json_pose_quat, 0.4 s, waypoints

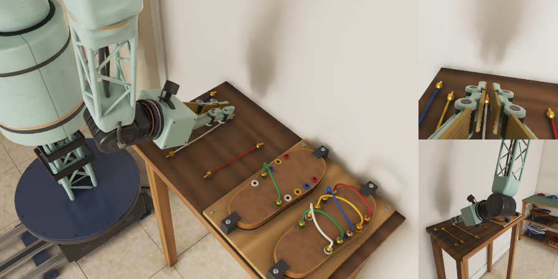R 317 -497 48, 89 0 -45, 0 -100 0, 9. Base. Camera -177 -1022 760, 42 50 -75, 76 -65 0
{"arm": {"position": [0.317, -0.497, 0.048], "rotation": [0.001, 0.852, -0.001, 0.523], "gripper": 0.009}, "base": [0.000, 0.000, 0.000]}

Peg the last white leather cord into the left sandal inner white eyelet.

{"arm": {"position": [0.321, -0.498, 0.023], "rotation": [-0.003, 0.853, 0.000, 0.521], "gripper": 0.010}}
